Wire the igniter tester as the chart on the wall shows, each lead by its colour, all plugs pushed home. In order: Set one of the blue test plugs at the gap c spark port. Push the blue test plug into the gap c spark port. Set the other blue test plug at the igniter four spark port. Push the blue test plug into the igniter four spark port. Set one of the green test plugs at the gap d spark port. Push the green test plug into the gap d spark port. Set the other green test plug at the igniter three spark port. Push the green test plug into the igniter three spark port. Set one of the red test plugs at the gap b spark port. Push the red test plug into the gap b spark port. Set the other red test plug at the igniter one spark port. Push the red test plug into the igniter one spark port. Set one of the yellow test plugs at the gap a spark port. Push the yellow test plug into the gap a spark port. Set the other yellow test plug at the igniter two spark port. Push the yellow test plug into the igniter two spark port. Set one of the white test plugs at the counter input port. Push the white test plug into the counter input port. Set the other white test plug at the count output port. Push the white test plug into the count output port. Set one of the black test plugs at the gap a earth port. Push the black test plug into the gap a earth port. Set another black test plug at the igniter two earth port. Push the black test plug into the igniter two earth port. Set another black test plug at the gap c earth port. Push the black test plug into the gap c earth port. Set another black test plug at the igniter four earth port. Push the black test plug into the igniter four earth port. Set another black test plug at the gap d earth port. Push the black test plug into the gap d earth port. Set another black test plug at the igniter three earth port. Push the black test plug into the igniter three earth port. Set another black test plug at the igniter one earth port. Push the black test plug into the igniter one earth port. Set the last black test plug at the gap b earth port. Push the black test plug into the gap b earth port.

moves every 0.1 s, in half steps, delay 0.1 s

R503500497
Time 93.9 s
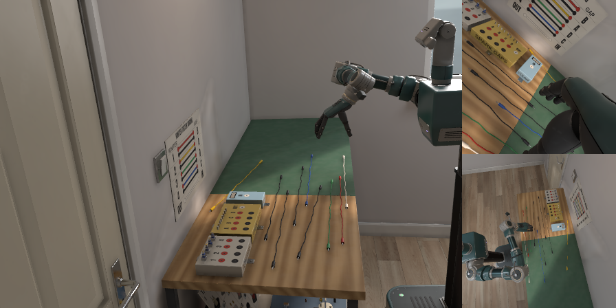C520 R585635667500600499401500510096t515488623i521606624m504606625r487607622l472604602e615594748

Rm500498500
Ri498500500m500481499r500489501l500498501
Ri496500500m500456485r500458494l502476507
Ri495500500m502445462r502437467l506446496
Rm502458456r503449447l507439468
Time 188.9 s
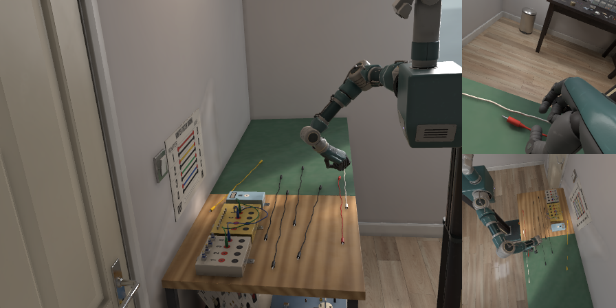C520 R599690712509594533595501470010t518529607i518564607m506543574r490540566l479539560e625589705

R510532520500504500500
R511542524500506500500
R510542522502506499500
R508540516502506499500
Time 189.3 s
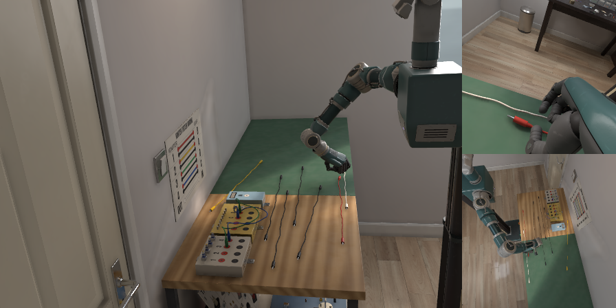C520 R600698717511594533594500467010t518529607i518564607m506543574r490540566l479539560e621593704

R507536512500504500500
R505532509
R506526504
R503520501
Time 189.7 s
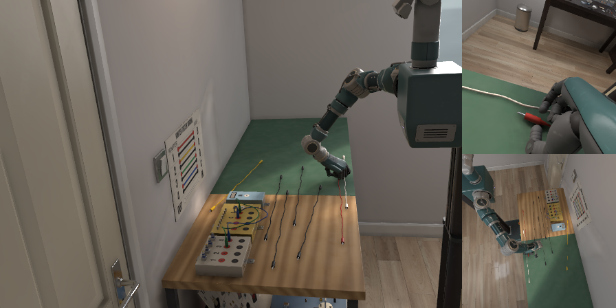C520 R601706719512594532594500465010t518529607i518564607m506543574r490540566l479539560e618597702

R502514499
hold
hold
hold
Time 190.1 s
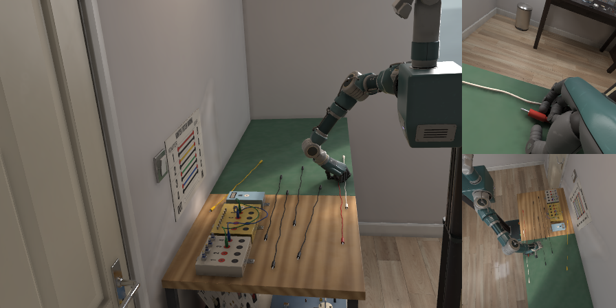C520 R601707720512594532594500465009t518529606i518564607m506543574r490540566l479539560e618599702

hold
hold
hold
hold
Rt500504500i501495500
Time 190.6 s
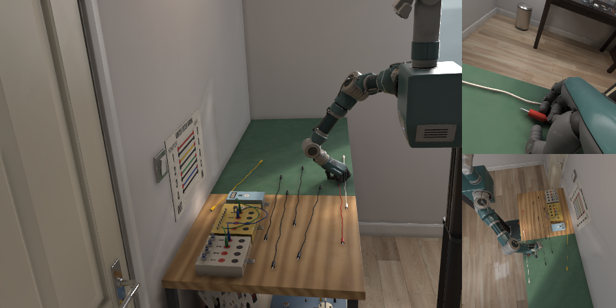C520 R601707719512594532594500465009t518529606i518564607m506543574r490540566l479539560e618599702

hold
hold
Rt499502500i500495500
Rt499502500i500495500
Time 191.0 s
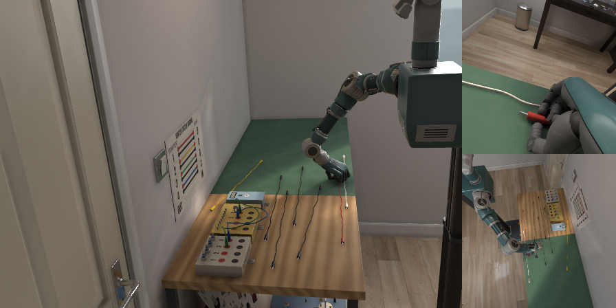C520 R601707719512594532594500465003t518533606i518560608m506543574r490540566l479539560e618599702

Ri500495500
Rt500503500i501495500
Rt500500499i500498499
Rt501503498i501496498m500501498r500501498l500500499
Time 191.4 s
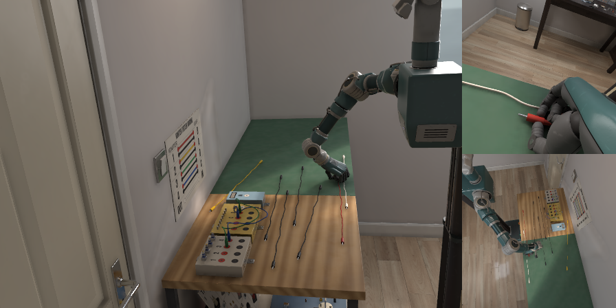C520 R601707719512594532594500465000t517534607i519556609m506543574r490540566l479539560e618599702

R502502499t501506497i501494496m500500497r500500497l501500497
Rm500500497
Ri501494497m500500497r500500497
Rm500500497r500500497l501500498
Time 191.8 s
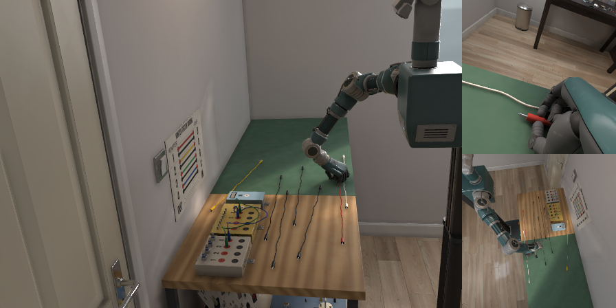C520 R601708719512594532594500465000t518535606i519556607m507543570r490540563l479539557e618599702

Rm500500497l500500498
Rm500500497r500500497l500500498
R501494497t500507497i501493497m500500497l500500498
R501486497m500500497r500501497l500501498
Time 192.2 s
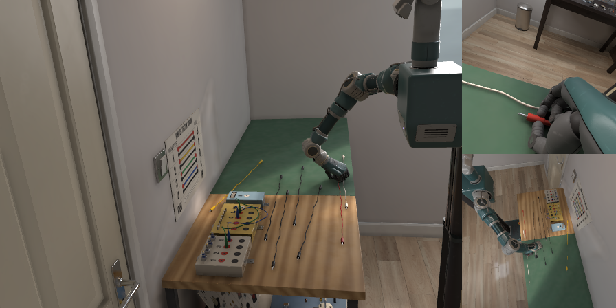C520 R601707719512594532594500465000t518535606i519555608m507544566r490540560l479539554e618599702

R498474494m500500497l500501498
R497462493t501504498i501496498r500501498l500501498
R491452486497504503500t501503499m500501499r499501499
R483448478489508506500r499502499
